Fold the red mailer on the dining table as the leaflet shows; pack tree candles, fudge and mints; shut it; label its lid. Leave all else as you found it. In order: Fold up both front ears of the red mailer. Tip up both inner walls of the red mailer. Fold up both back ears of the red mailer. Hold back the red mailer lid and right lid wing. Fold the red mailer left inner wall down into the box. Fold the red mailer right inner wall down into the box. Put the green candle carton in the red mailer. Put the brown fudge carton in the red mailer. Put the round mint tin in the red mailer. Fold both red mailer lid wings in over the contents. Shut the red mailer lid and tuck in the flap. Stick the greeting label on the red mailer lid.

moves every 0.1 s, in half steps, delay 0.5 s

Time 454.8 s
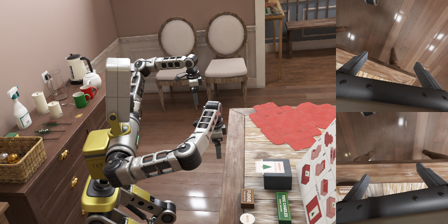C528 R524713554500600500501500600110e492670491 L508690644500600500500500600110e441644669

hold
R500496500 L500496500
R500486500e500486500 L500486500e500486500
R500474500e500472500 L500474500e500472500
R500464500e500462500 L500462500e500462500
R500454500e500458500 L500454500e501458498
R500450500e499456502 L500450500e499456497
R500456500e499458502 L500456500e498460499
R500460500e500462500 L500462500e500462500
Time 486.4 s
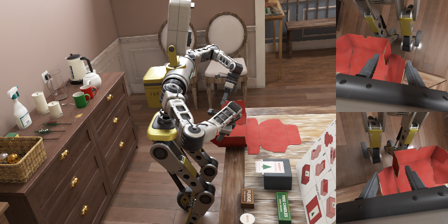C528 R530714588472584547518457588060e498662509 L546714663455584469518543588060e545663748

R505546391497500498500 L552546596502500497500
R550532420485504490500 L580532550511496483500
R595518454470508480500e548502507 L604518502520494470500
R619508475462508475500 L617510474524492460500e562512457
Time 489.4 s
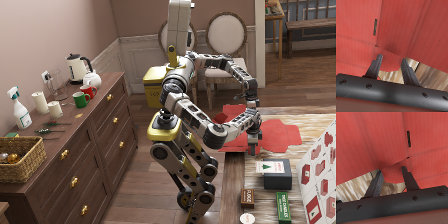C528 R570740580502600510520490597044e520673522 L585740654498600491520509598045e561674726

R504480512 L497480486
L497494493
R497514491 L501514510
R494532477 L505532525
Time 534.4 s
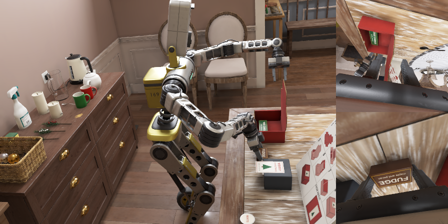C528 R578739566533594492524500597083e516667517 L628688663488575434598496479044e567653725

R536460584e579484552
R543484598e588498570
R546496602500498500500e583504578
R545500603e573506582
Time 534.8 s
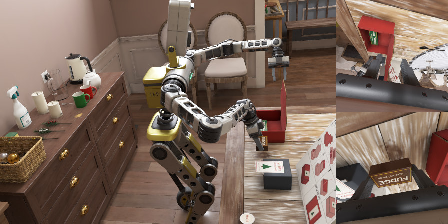C528 R578719567533594492524500597083e516660515 L628688663488574434598496479044e567653725

R545500603e566506589
R545500603e558504593
R546500602501498498500e550498595
R544498601
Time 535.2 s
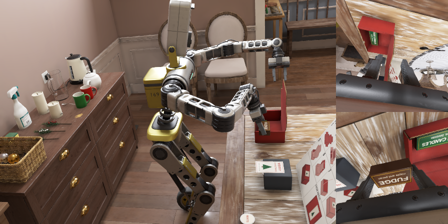C528 R586711586533594492524500597083e530656525 L628688663488575434598496479044e567653725

R544502596
R549528575
R549550549
R531538523
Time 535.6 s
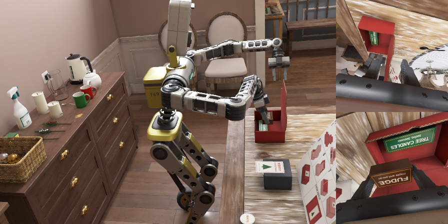C528 R596711609533594492523500597083e545657545 L628688663488575434598496479044e567653725

R511512505501498498500
hold
hold
hold
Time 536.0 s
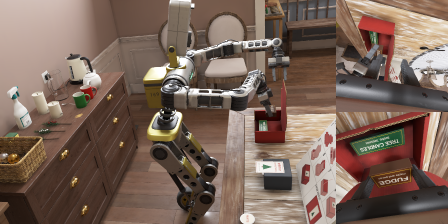C528 R606715628533594492523500597083e552659567 L628688663488575434598496479044e567653725

R500500500
R500526500
R500574500
R500594500e493544517
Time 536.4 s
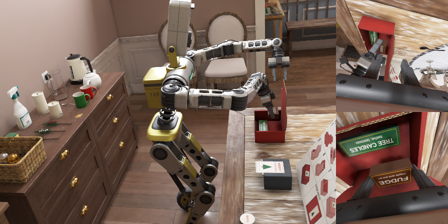C528 R609719629533594493522500598083e553661572 L628688663488575434598496479044e567653725

R500578500e493532514
R500546500500500500509
R498518499
R498504499
hold
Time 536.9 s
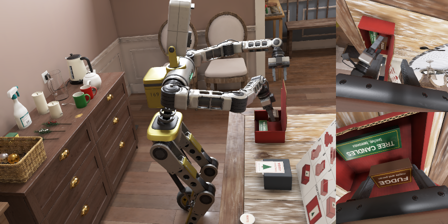C528 R609726629533594493522500598083e552666573 L628688663488575434598496479044e567653725

hold
hold
hold
hold
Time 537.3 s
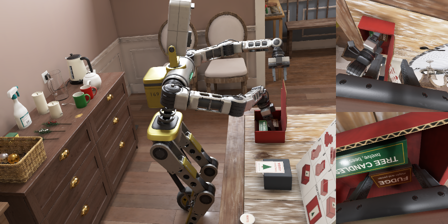C528 R609738629533594493522500598092e551671575 L628688663488575434598496479044e567653725

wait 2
R500442500
R498388496
R487382472500504500500
R475406443500508500500e499446432
R463446411500510500500
R451482389499514502500
R446498378499516502500
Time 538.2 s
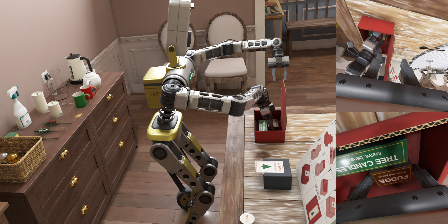C528 R609733629533594493522500598092e551669574 L628688663488574434598496479044e567653725

R444502377500516500500
R444502377500516500500e434496397
R445502376499516502500e425492403
R445502376499516502500e416488409
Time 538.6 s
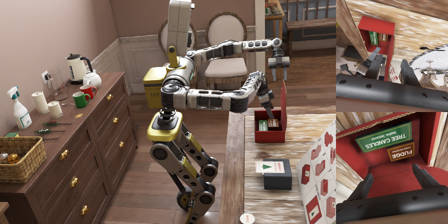C528 R604713618533594491526499596092e551658559 L628688663488574434598496479044e567653725

R444504377499516502500
R444502377499516502500
R444500377499514502500
R446500378500514500500
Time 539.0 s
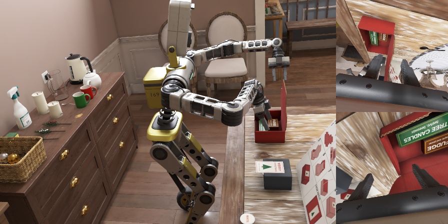C528 R592713591532594488538499593092e539658535 L628688663488574434598496479044e567653725

R446500381500516500500
R446500381499516502500
R446502378499516502500
R446500378500516500500
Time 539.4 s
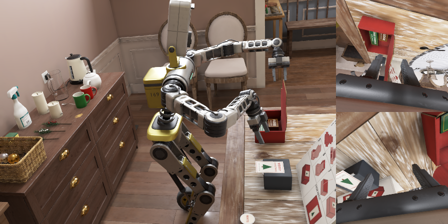C528 R580713564530594484548500588092e518656516 L628688663488574434598496479044e567653725

R446500378500514500500
R448500379500516500500
R446500381500516500500
R446500378499516502500
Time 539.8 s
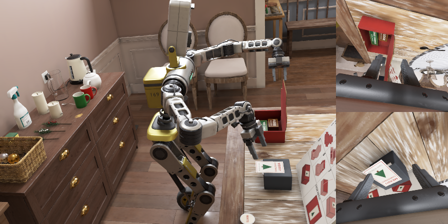C528 R568713537528594480558500582092e494654507 L628688663488574434598496479044e567653725

R446500378499516502500
R446502381500514500500
R448512387498514499500
R462550413498512499500
